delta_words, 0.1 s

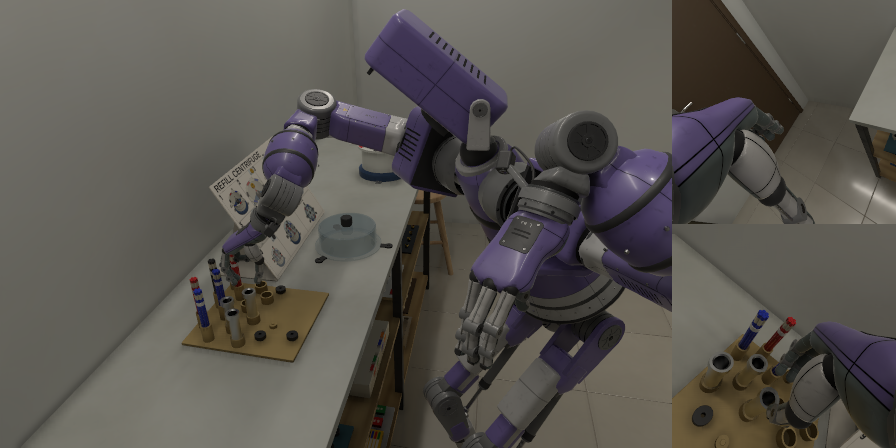R -246 602 952, 1 100 0, -98 1 18, 36, tips 15 21 124, 24 72 125, 6 72 125, -10 40 66. L 161 391 481, 0 100 0, 75 0 66, 96, tips 15 12 123, 21 -106 124, 4 -106 125, -13 -107 122. Base. Camera 731, -3 45 89, 100 7 0

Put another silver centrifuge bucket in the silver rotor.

R left 1 down 9 away 1 tipleft 1 close 1t500501500i500500500m500500500r500500500
